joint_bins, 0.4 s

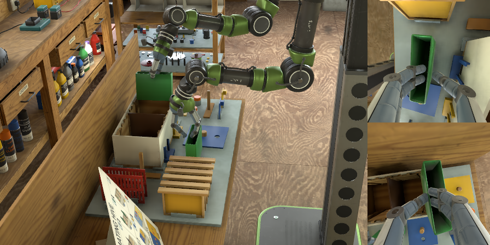R joints -27 28 79 24 -72 113, 655 87 245, 35 -6 -94, -6 -100 4, 0, tips 0 -8 145, 12 7 146, -12 7 146. L joints 11 -1 101 2 -70 167, 485 314 122, -17 8 -98, 99 1 -17, 12, tips 0 15 145, 12 -14 146, -12 -14 146. Torso joints 825. Base. Camera 183 1911 1089, 17 -85 -49, -98 -17 -4

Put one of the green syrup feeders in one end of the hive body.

119 136 111 108 130 132 0 128 128 128 128 128 128 128 128 128 128 128 128 128 128 128 25 128 128 128 128 128 128 128 128 128 128 128 128 128
